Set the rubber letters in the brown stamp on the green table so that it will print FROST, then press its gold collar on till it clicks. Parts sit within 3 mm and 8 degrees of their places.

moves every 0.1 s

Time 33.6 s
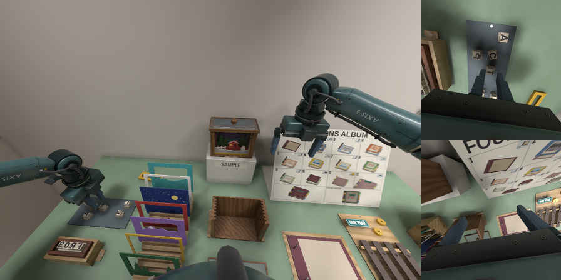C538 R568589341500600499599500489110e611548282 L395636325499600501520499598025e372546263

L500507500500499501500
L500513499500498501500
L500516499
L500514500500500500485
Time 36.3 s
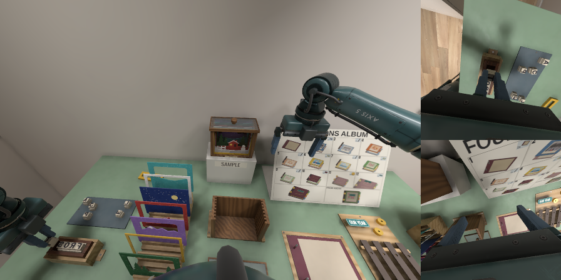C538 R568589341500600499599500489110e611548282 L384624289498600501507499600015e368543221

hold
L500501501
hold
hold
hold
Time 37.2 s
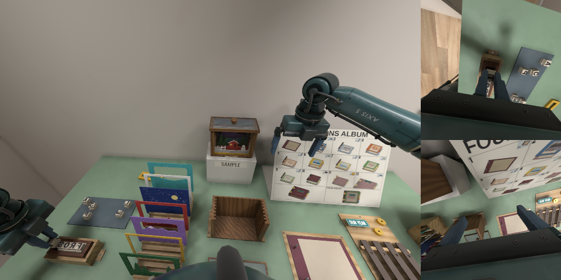C538 R567589341500600499599500489110e611548282 L384627290498600501507499600015e368543222

L500512500
L500510500
L500509500
L501507500
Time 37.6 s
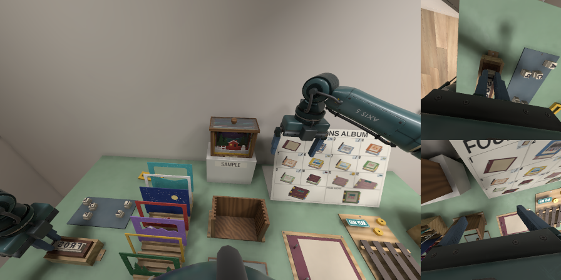C538 R567589341500600499599500489110e611548282 L384631290498600501507499600015e368543224

L501505500
L500503500500500500510
hold
hold
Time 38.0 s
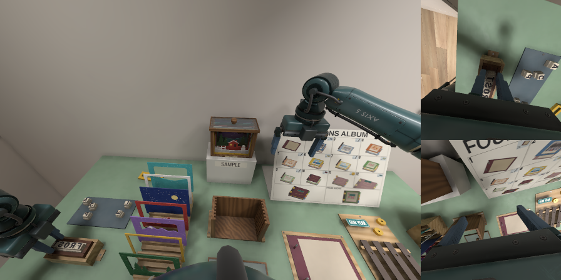C538 R568589341500600499599500489110e611548282 L384632290498600501507499600025e367543225

hold
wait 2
L500493500500500500530
L502486503
L510484516
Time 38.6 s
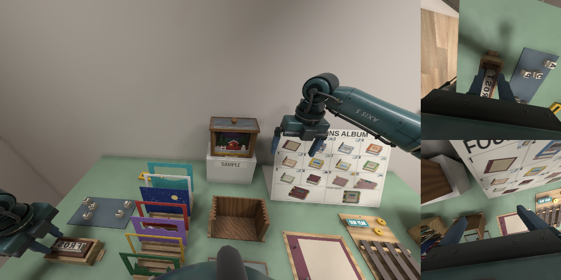C538 R568589341500600499599500489110e611548282 L385629290498600501507499600034e368542224

L518486530
L524490541499501501500
L527495544
L527498545500502500500
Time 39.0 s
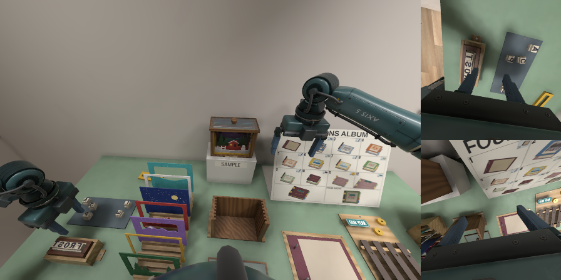C538 R568589341500600499599500489110e611548282 L394625305498600501508500600055e367543241

L527500546500503500500
L527501546500503500500e512500555
L528502546500503500500e516498553
L527502546501504501500e520499550
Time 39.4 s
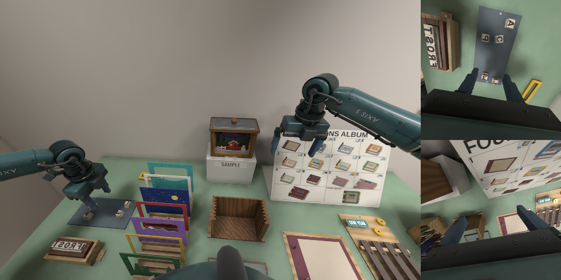C538 R567589341500600500599500489110e611548282 L404626322498600500511500599055e372544264

L527504546501504501500e523501547
L527505546501504500500e527502546
L527506546500503500500e530502543
L527508545500503500500
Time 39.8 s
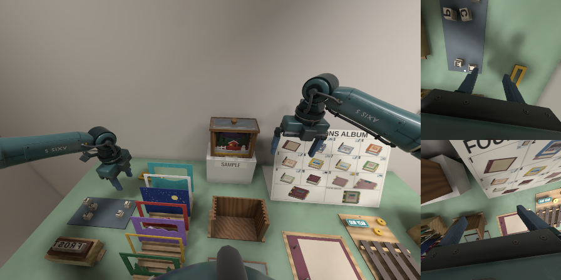C538 R568589341500600500599500489110e611548282 L417628344498600501517500598055e383545284

L527510545501503500500
L525512542
L521514536
L514513525
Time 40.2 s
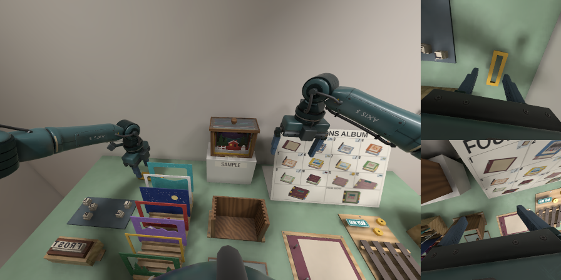C538 R567589341500600499599500489110e611548282 L428633361498600501520500598055e399549299

L507511514
L503507505
L501503502
hold
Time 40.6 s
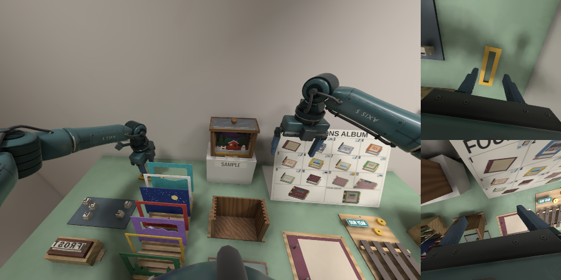C538 R568589341500600499599500489110e611548282 L430636365498600501520500598055e403552301

hold
hold
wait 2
L501506498
L501512496
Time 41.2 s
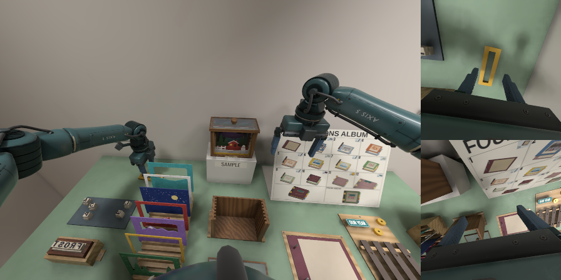C538 R567589341500600499599500489110e611548282 L430637365498600501520499598055e403552301

L501519496500499500500
L501522497
L501521499
L500517500500500500476
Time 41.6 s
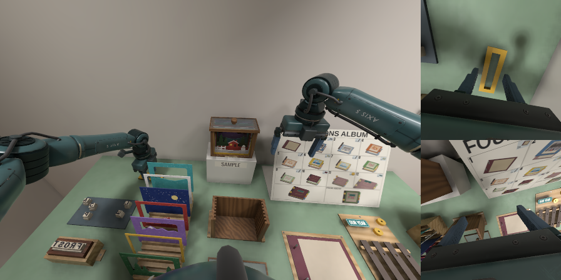C538 R568589341500600499599500489110e611548282 L430646364498600501519499598055e405557302

L500510500
L500505500
hold
hold
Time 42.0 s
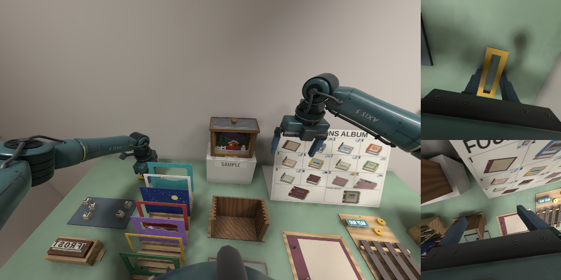C538 R568589341500600500599500489110e611548282 L430648364498600501519499598039e406558302

L500500500
L500499500
hold
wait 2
L500492500
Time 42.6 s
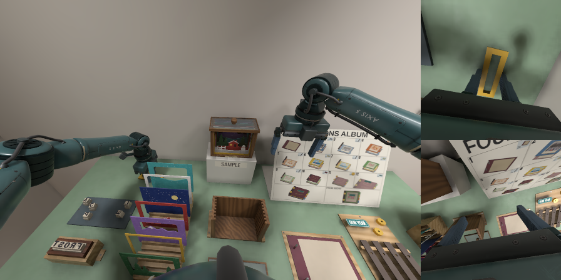C538 R568589341500600499599500489110e611548282 L430648364498600501519499598039e406558302

L499483499
L496472492
L493465483
L487466471499499500500
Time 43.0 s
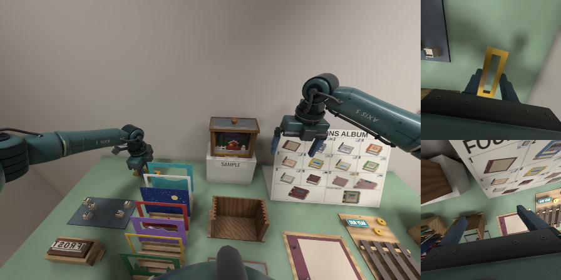C538 R567589341500600499599500489110e611548282 L429637360498600502519499598039e399552298

L481473461e462478470
L478480455499498500500
L478484453499497500500
L477488452499497500500
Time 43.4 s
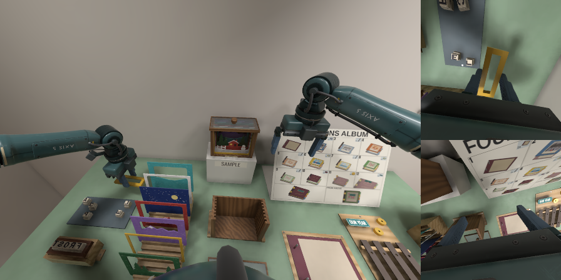C538 R568589341500600499599500489110e611548282 L419626341498600501516499599039e383544284

L477491451499497499500
L477494451499497499500
L477495451499497500500
L477497451500497500500
